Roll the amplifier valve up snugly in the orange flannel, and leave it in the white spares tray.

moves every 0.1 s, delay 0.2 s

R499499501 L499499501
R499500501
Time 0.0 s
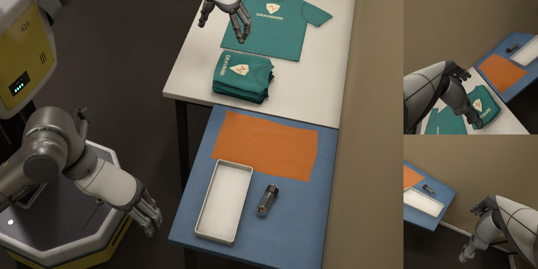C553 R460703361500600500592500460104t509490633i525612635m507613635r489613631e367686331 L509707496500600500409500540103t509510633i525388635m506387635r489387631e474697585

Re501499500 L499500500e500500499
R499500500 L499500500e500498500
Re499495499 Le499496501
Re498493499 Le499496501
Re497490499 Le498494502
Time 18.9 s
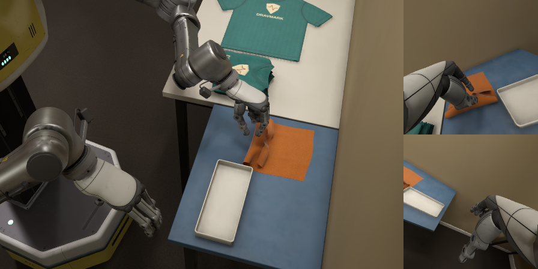C553 R460703361500600500592500460104t509490633i525612635m507613635r489613631e362672330 L527748441509595470403514517005t516465634i517434635m506453580r489456571e475721544

L469507497487496498500
L483504499492498499500e485514503
L493502500e495504502
hold
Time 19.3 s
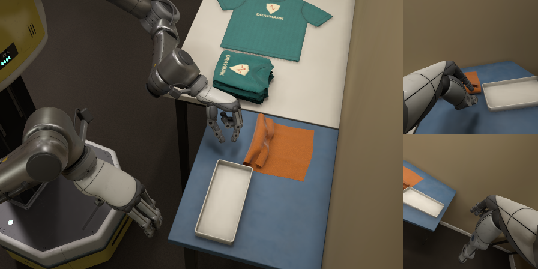C553 R460703361500600500592500460104t509490633i525612635m507613635r489613631e362672330 L512750439515585450402521506005t516465634i517434635m506453580r489456571e461737549

L499500501500500500500
hold
hold
Lt501494499i500495501m500500504r500500501
Lt504477496i498462500m499496525r500501514
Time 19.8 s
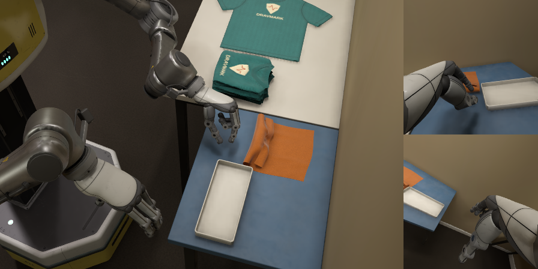C553 R460703361500600500592500460104t509490633i525612635m507613635r489613631e362672330 L512751439516585449402521506005t516465634i517434635m506453580r489456571e460739549

Lt510451483i504436489m497456553r497481546
Lt511445474i507429474m498398535r494429554
Lt510457473i507453473m499395503r493396522
Lt506475479i508478483r496414489
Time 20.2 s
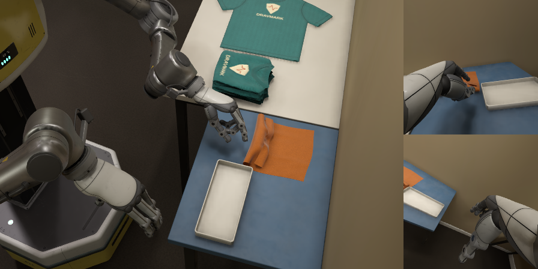C553 R460703361500600500592500460104t509490633i525612635m507613635r489613631e362672330 L512751439516585449402521506007t523430626i518383631m505429627r488449607e460739549

Lt502491491i506491492m501480485
Lt501496496i504495494m501491491r499489491
L499500501r499494493
L499509501m500496496
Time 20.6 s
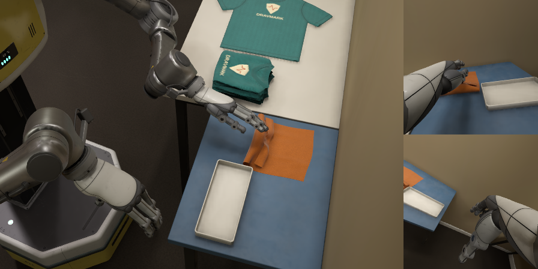C553 R460703361500600500592500460104t509490633i525612635m507613635r489613631e362672330 L512751439516585449402521506037t530397602i528347607m504340615r482349611e460739549

L500520501
L500528500
L501531500i500500501e490509501
L502529501
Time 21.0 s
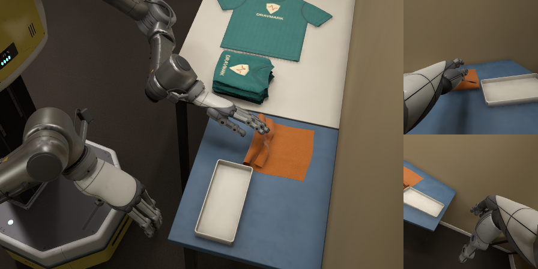C553 R460703361500600500592500460104t509490633i525612635m507613635r489613631e362672330 L512756438515585449402521506039t530396601i528346604m505334610r481344606e458740549

L505525501
L513517497
L523510493i500500499
L529508492
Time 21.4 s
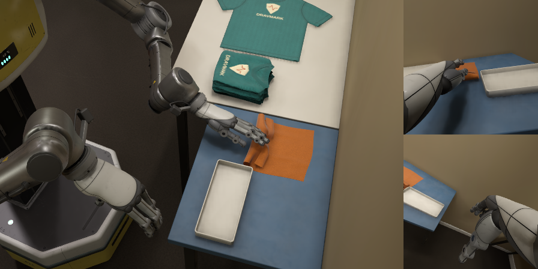C553 R460703361500600500592500460104t509490633i525612635m507613635r489613631e362672330 L514767438516585449403522506039t530396601i528346605m505334610r482342603e455744549

L530507492r498503504e513491485
L530507492r497502503
L530506492r497503504
L530507492499500501500i500500501r497505506
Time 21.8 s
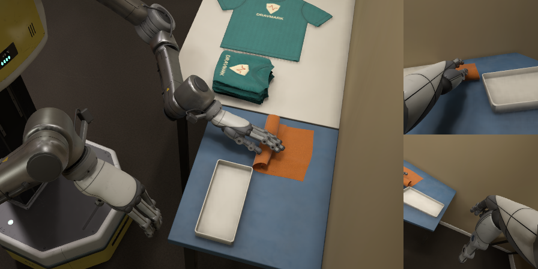C553 R460703360500600500592500460104t509490633i525612635m507613635r489613631e362672330 L525770434516585449403522506039t530396601i528346604m505334610r483341602e458742544

L529507492r497505507
L527507492r497506507e510491480
L524505493e509491482
L514497497e507492490
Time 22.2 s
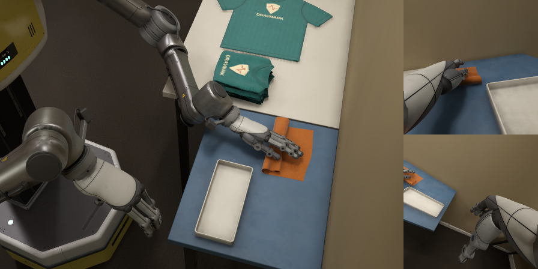C553 R460703361500600500592500460104t509490633i525612635m507613635r489613631e362672330 L538772430516585450403523507039t531395601i528345605m505334610r481342603e462738537

L501485501e505494501
L487475505t500501502e503496511
L477472508r501498497e501499516
L467477511r502497496e496503519
